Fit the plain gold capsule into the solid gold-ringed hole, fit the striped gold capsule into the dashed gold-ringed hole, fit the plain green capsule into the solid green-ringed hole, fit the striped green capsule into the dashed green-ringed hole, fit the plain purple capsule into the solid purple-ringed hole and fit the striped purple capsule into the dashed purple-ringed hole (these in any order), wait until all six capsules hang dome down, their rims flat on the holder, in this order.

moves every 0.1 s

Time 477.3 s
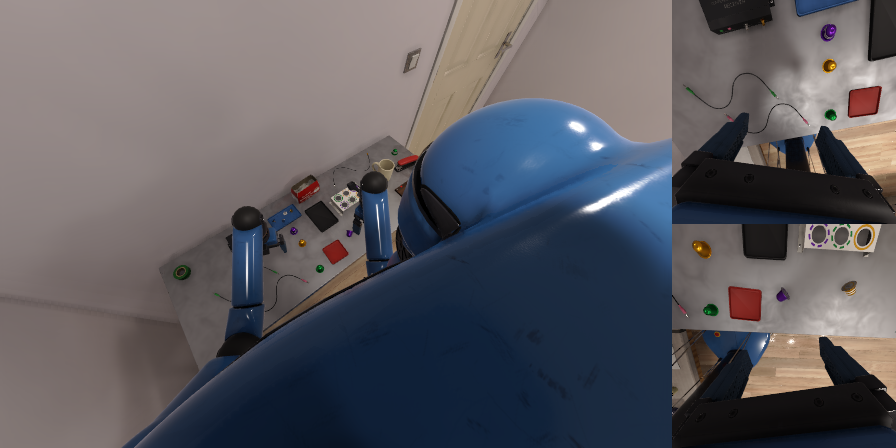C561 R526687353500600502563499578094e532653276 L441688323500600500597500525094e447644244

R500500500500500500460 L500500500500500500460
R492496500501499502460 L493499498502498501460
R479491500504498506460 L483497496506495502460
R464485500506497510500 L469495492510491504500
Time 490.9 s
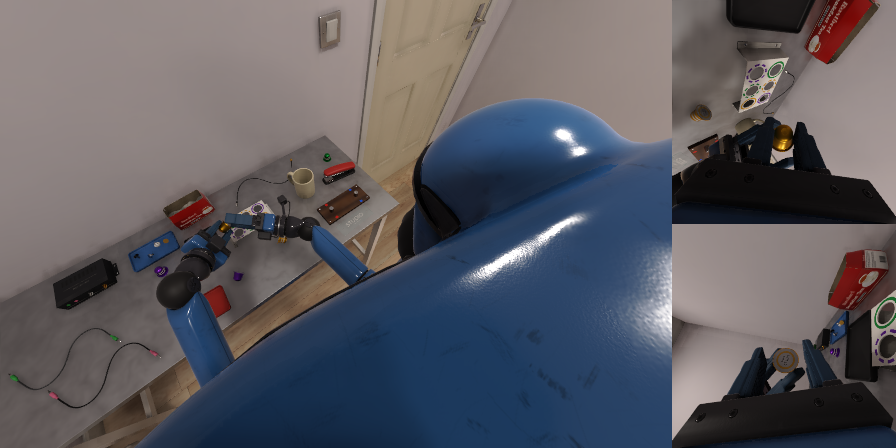C561 R420643330402481502483594530051e535653273 L416646326496549587440429537029e449653209

hold
R499500499
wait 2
R500500500500500500483
hold
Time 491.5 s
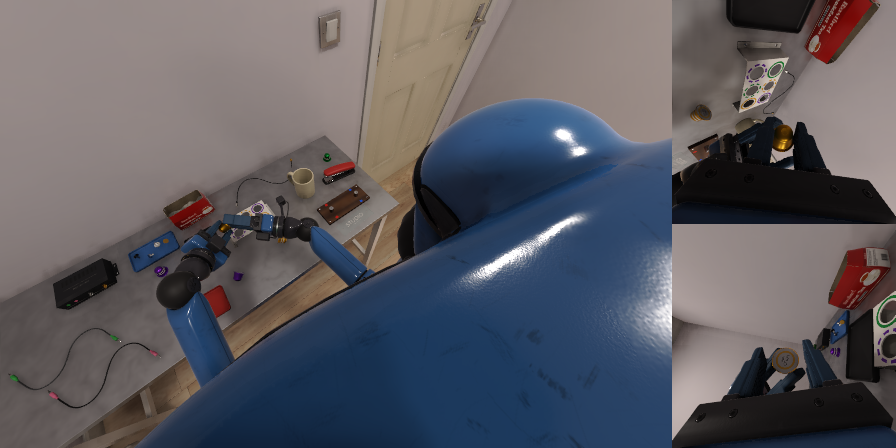C561 R419643329402481502483594530051e535653274 L416646326496549587440429537029e449653209

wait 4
R501500500500500500497
hold
hold
R500500500 L500499500501500500522
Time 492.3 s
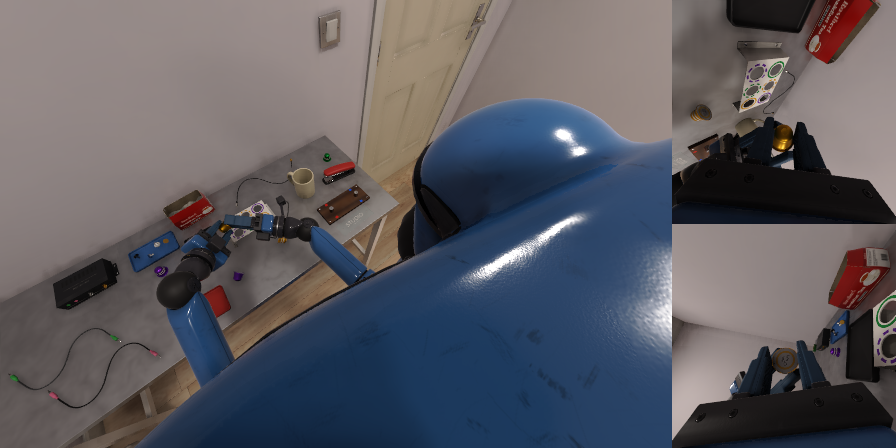C561 R419643329402481502482594530036e535653274 L416646326496549587440429537029e449653209

hold
hold
hold
hold
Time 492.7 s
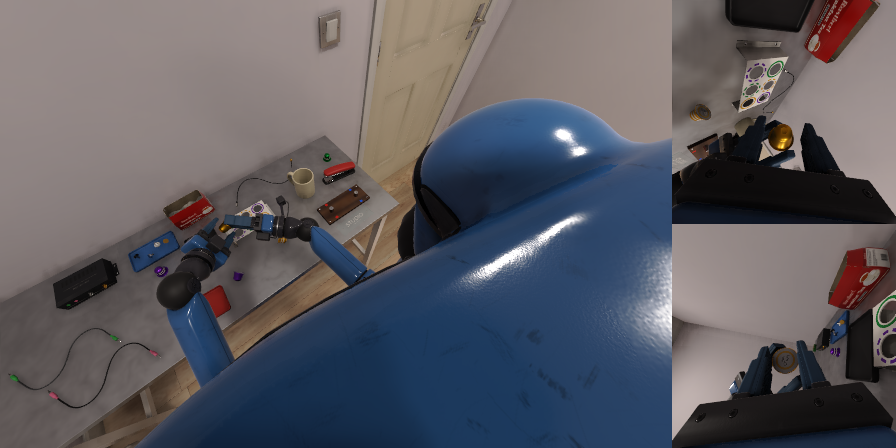C561 R419643330402481502482594530036e535653274 L416646326496548587440428536051e449653209

hold
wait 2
R504499505503500498500 L492500490498501503500
R508499509508499496500 L482501479495502508500
R506500508516498492500 L470506474489505517500
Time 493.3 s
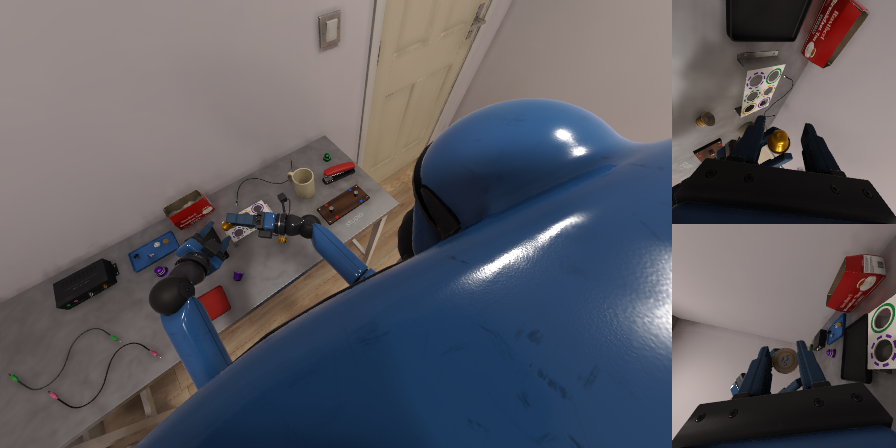C561 R420643331401483501484593534036e535653274 L414646323495550586443427539051e449653208

R502504505523498487500 L459510474484508526500
R500509504526498484500 L455513478482510530500
R499512505526498484500 L455514482481510531500
R500514508526499483500 L456514485480509532500
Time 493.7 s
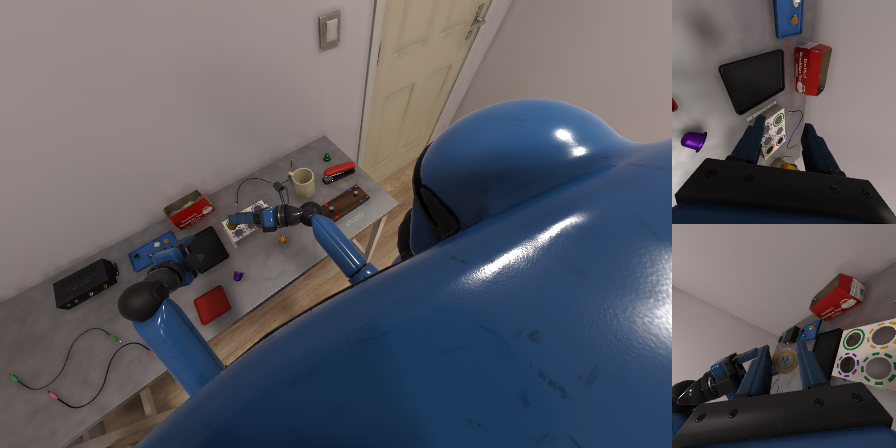C561 R421646334400507495502574567036e532653276 L394651311480566573485425564051e446652212

R503515511525500482500 L457514488480509533500
R506515514524501482500 L457515489480510532500
R508516517523502482500 L458515490481510532500
R510516520522503481500 L458516491481510532500
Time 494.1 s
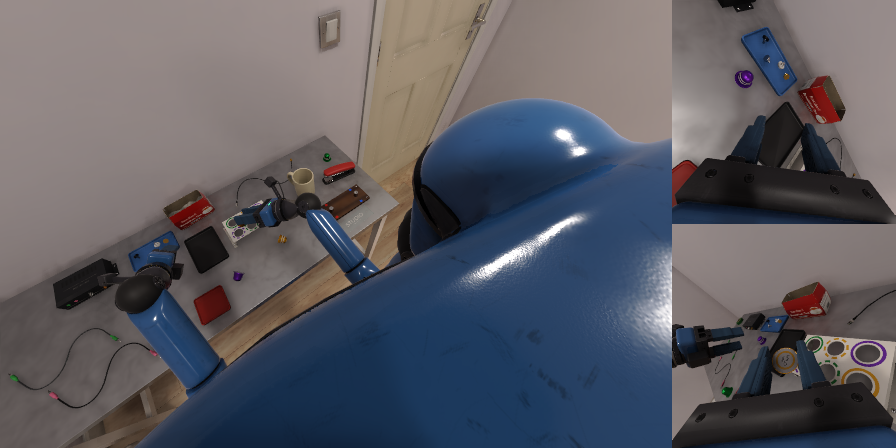C561 R424653340406534504519542589036e530653279 L375658306457570557527450582051e444652215

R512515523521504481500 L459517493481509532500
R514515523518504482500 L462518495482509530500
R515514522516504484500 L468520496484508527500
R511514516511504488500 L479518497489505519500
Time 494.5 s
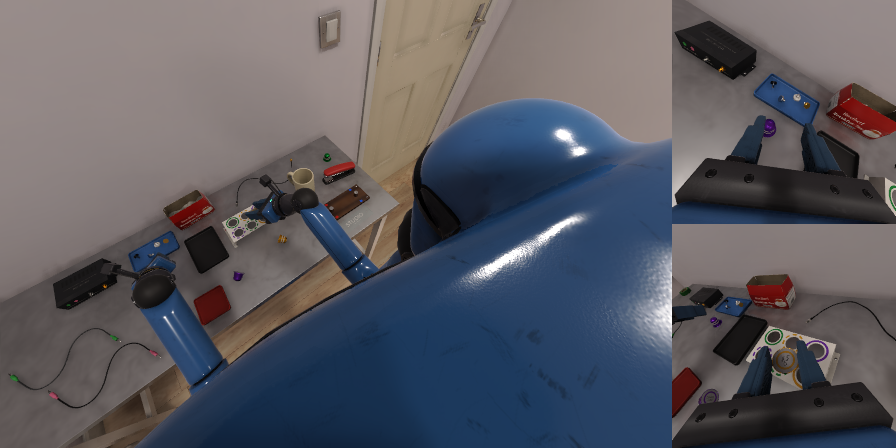C561 R430660350419554522531508595036e529652280 L359666304435560547553490585051e444652215

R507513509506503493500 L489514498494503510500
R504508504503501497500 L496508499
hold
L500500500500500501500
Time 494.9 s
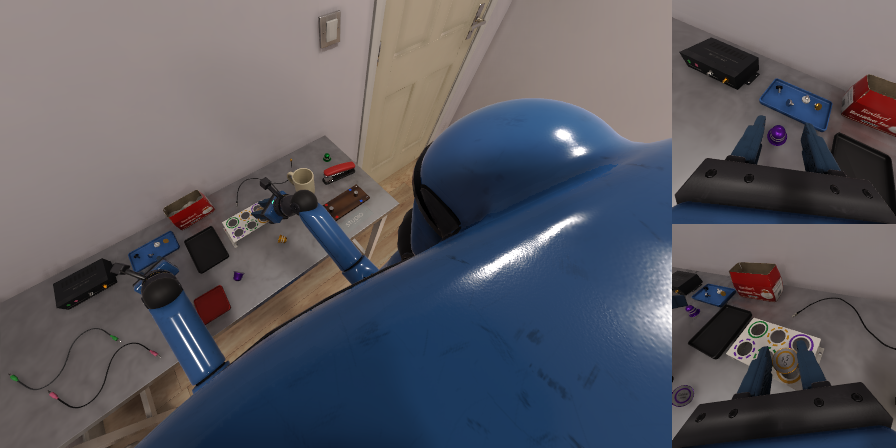C561 R432664352423557527533500594036e529652280 L356670303431556546555500583051e444652214

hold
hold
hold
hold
